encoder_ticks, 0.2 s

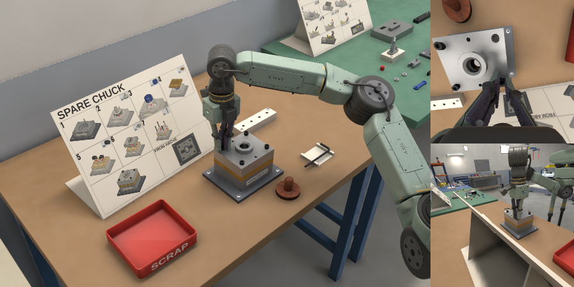R joints 30 116 -87 74 -65 100 53, 787 99 117, 0 0 -100, 13 99 0, 10. Torso joints 565. Base. Camera 81 730 880, 59 -51 -63, -66 -75 -1
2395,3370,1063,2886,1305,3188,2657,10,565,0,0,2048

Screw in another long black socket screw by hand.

2395,3372,1061,2888,1304,3185,2994,0,565,0,0,2048
